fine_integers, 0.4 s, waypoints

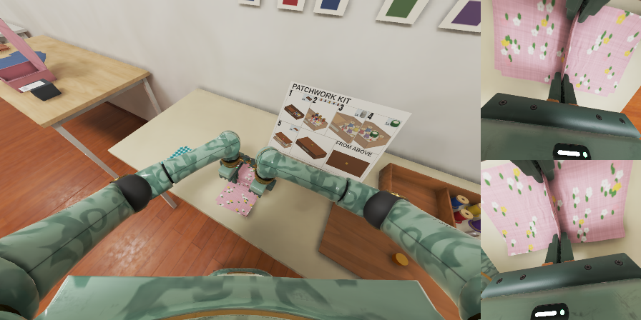R 425 -63 15, 5 9 -99, 88 -48 0, 3. L 474 27 15, -5 -8 -100, -87 49 0, 3. Base. Head 1 53. Camera 136 1 595, 61 1 -80, 1 -100 0
42489,-6283,1456,-26538,-15682,-1409,336,47422,2676,1488,15401,-26419,697,291,0,0,0,115,9211

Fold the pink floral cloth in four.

43358,-6744,4605,-26608,-15723,-1387,539,48298,2260,4643,15518,-26267,631,421,-4,-14,0,105,9213
